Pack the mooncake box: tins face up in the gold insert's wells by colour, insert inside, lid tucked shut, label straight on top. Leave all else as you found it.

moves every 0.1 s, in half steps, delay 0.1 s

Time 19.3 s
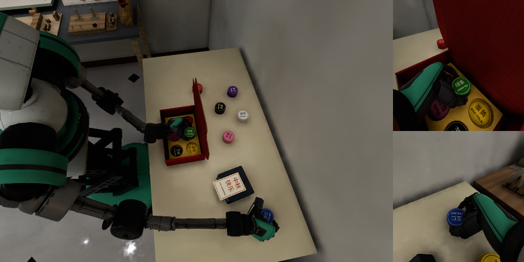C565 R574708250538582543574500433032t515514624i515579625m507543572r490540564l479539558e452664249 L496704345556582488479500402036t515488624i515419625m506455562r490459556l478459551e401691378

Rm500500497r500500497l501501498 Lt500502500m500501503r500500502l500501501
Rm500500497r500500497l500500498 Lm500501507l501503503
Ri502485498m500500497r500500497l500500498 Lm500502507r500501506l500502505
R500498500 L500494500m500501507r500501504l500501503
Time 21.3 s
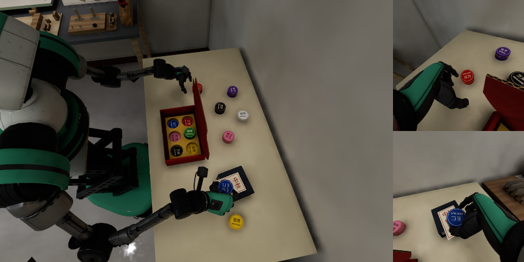C565 R528677275525582551590500457033t515514624i515578625m507545562r490542556l478541551e423678231 L497691406529595487469497405045t515494624i515412625m506456574r490460566l478461559e400683410

R405508569502468500500 L545526531511502518500
R412514577500466502500 L518510510
R422516587500464502500
R429518594502464500500 L498500498502500498500
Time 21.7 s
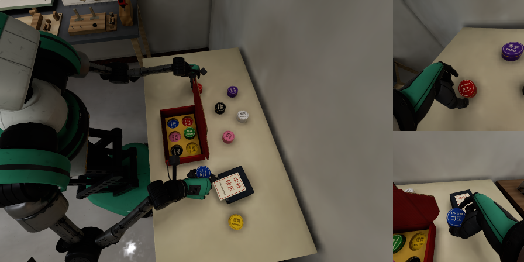C565 R508679289514582555597500476033t515514624i515578625m507545562r490542556l478541551e414681229 L506696414514599494467499406045t515494624i515412625m506456574r490460566l478461559e411677410

R438520600502464500500
R446522601500466500500 L500500500
R451520605500466500500
R453520607500466500500
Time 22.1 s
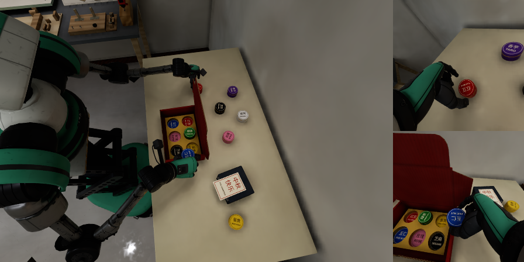C565 R495683309500582557600500501033t515514624i515578625m507545562r490542556l478541551e412683232 L506696414515599495467500406045t515494624i515412625m506456574r490460566l478461559e410677410

R455520607502466500500
R459522608502466500500
R462522611500466500500
R464522609500466500500
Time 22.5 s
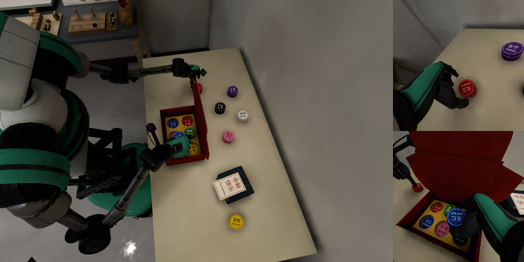C565 R485688330486582556597500524033t515514624i515578625m507545562r490542556l478541551e417686240 L506696414515599495467500406045t515494624i515412625m506456574r490460566l478461559e410677410

R468520604500468500500
R472516590502474500500
R483508556502484500500
hold
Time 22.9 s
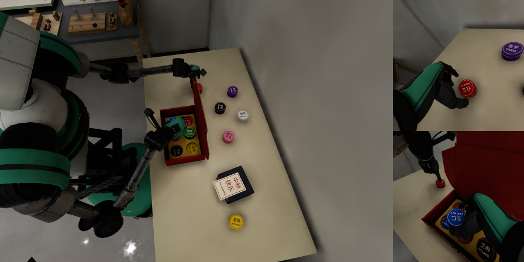C565 R478692351474582551589500545033t515514624i515578625m507545562r490542556l478541551e424687252 L506696414515599495467500406045t515494624i515412625m506456574r490460566l478461559e410677410

R502500500
hold
hold
hold
